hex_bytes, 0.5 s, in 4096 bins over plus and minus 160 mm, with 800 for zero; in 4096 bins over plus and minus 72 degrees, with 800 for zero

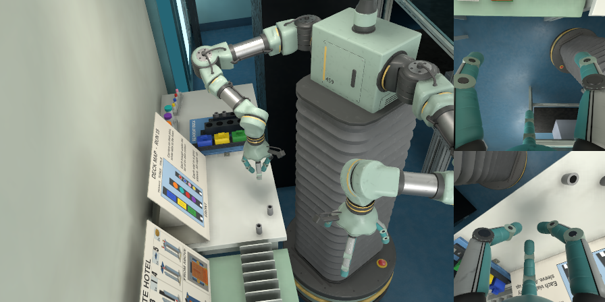R 3 1026 998, 0 100 0, -84 0 -54, 29, tips 0 -22 146, 20 11 146, -19 11 147. L 218 866 570, 0 100 0, -58 0 82, 142, tips 0 82 147, 71 -41 147, -71 -41 147. Base. Camera 1136, -7 67 74, 99 11 0

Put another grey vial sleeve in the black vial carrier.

C429439CE8088027D9CBE8008008008008008008008008007FE7FC800800800800000800800800800800800800800800800800800
